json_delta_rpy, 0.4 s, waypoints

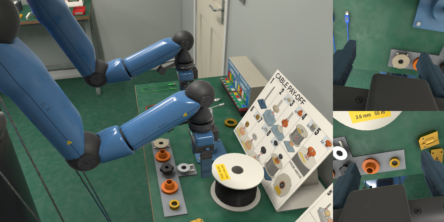R 505 -141 975, 3 1 -100, 2 -100 -1, 94. L 531 223 975, 3 -1 -100, -2 -100 1, 94. Base. Camera 325 -858 1630, 10 83 -54, 99 -14 -4

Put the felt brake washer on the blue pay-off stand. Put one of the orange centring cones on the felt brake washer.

{"right": {"position": {"x": -16.8, "y": 9.4, "z": -20.9}, "rotation": {"roll": 1.1, "pitch": -7.0, "yaw": 3.0}, "grip": 0.70}, "left": {"position": {"x": -21.2, "y": -8.5, "z": -22.1}, "rotation": {"roll": -1.3, "pitch": -6.9, "yaw": -4.2}, "grip": 0.72}, "base": {"forward": 0.2, "left": 0.0, "turn_left": 0.0}}
